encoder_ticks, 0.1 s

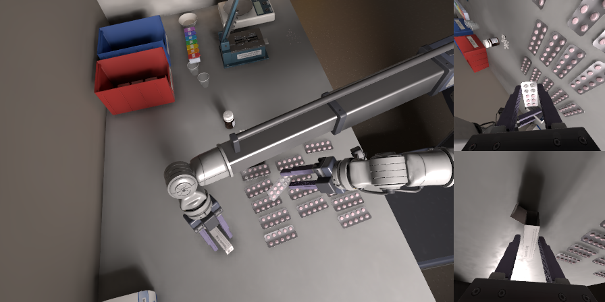R joints -13 238 231 22 -96 -106, 853 112 24, -18 35 -92, -87 -50 -2, 38. L joints -9 21 25 23 -45 42, 648 14 88, 66 -38 -65, -39 56 -73, 34. Torso joints 494. Camera 782 308 790, 1 -51 -86, -98 17 -12
1897,238,231,2303,961,847,38,1951,21,25,2312,1535,2524,34,494

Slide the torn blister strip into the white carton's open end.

1897,238,231,2303,961,847,35,1951,21,25,2311,1534,2524,30,494
